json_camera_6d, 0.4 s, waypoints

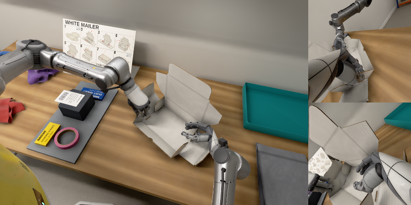R 137 116 787, -87 -13 47, 47 -48 74, 30, tips 15 28 134, 25 73 135, 7 74 135, -11 44 72. L -67 52 850, 1 57 82, -78 -51 37, 0, tips 17 -43 134, 25 -57 135, 7 -58 135, -11 -44 70. Base. Camera 754, 3 -65 -76
{"right": {"position": [0.137, 0.116, 0.787], "rotation": [-0.130, -0.866, -0.483, 0.468, -0.483, 0.740], "gripper": 0.030, "thumb": [0.015, 0.028, 0.134], "index": [0.025, 0.073, 0.135], "middle": [0.007, 0.074, 0.135], "ring": [-0.011, 0.044, 0.072]}, "left": {"position": [-0.067, 0.052, 0.850], "rotation": [-0.626, 0.644, -0.440, -0.779, -0.509, 0.366], "gripper": 0.000, "thumb": [0.017, -0.043, 0.134], "index": [0.025, -0.057, 0.135], "middle": [0.007, -0.058, 0.135], "ring": [-0.011, -0.044, 0.070]}, "base": [0.000, 0.000, 0.000]}

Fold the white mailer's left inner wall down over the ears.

{"right": {"position": [0.136, 0.122, 0.792], "rotation": [-0.091, -0.879, -0.467, 0.457, -0.454, 0.765], "gripper": 0.030, "thumb": [0.015, 0.028, 0.134], "index": [0.025, 0.073, 0.135], "middle": [0.003, 0.075, 0.136], "ring": [-0.011, 0.043, 0.072]}, "left": {"position": [-0.045, 0.047, 0.867], "rotation": [-0.628, 0.601, -0.494, -0.778, -0.509, 0.368], "gripper": 0.000, "thumb": [0.022, -0.080, 0.114], "index": [0.021, -0.041, 0.126], "middle": [0.005, -0.040, 0.125], "ring": [-0.011, -0.044, 0.065]}, "base": [0.000, 0.000, 0.000]}
